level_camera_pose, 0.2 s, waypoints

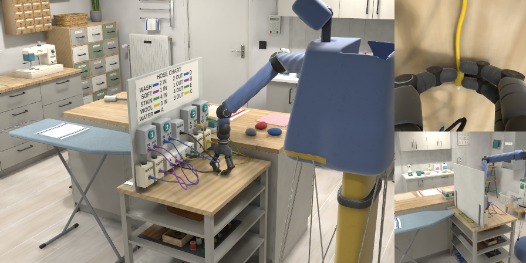R 115 1131 2594, -5 99 -13, 83 -3 -55, 4, tips 0 -16 158, 15 7 159, -15 13 160. Base. Camera 1134, -1 32 95, 100 2 0
R529783898495599487583497445004t500500500i500500500m500500500 B500500500

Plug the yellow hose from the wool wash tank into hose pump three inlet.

R529783898494599487583497445000t500511494i500490496m500489495
